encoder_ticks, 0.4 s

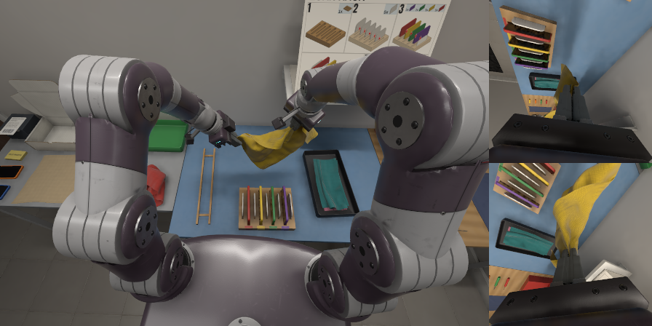R joints -12 9 11 109 -7 31 58, 480 -115 1184, 36 2 -93, 62 74 26, 2. L joints -2 9 31 103 57 34 -126, 459 69 1112, 24 -48 -85, 97 20 16, 6. Torso joints 815. Base. Head 5 57. Camera 12 6 1678, 54 4 -84, 8 -100 0
1914,2149,2168,3287,1974,2395,2713,2,2021,2149,2396,3225,2697,2432,613,6,815,0,0,2048,2100,2699

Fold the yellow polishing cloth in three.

1961,2161,2167,3279,2044,2400,2432,5,1943,2106,2234,3245,2339,2436,972,0,815,0,0,2048,2101,2699
